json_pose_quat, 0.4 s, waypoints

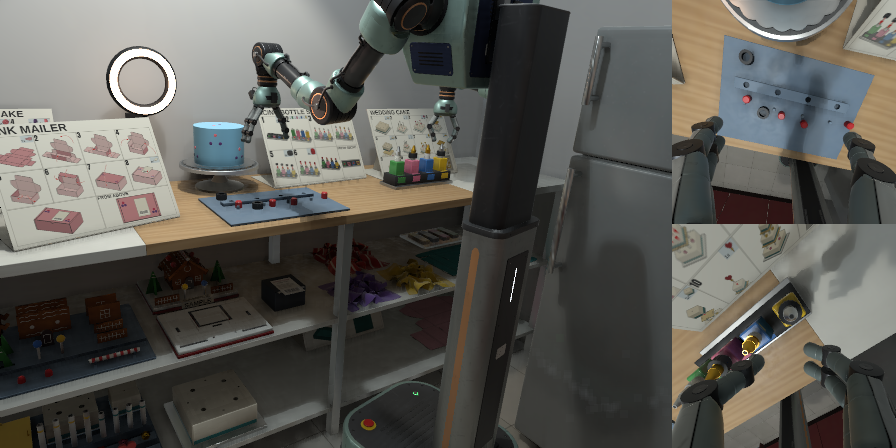R 461 -549 182, -3 3 -100, -71 -70 0, 42, tips 0 -30 145, 12 29 147, -12 29 147. L 589 195 220, 0 0 -100, 0 -100 0, 126, tips 0 75 145, 12 -74 147, -12 -74 147. Base. Camera -655 1099 466, 68 -66 -32, -69 -73 6
{"right": {"position": [0.461, -0.549, 0.182], "rotation": [0.008, -0.923, 0.385, 0.022], "gripper": 0.042, "thumb": [0.000, -0.030, 0.145], "index": [0.012, 0.029, 0.147], "middle": [-0.012, 0.029, 0.147]}, "left": {"position": [0.589, 0.195, 0.220], "rotation": [0.000, -1.000, 0.000, 0.001], "gripper": 0.126, "thumb": [0.000, 0.075, 0.145], "index": [0.012, -0.074, 0.147], "middle": [-0.012, -0.074, 0.147]}, "base": [0.000, 0.000, 0.000]}

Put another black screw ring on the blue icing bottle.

{"right": {"position": [0.445, -0.510, 0.194], "rotation": [0.008, -1.000, 0.022, 0.008], "gripper": 0.043, "index": [0.012, 0.030, 0.147], "middle": [-0.012, 0.030, 0.147]}}
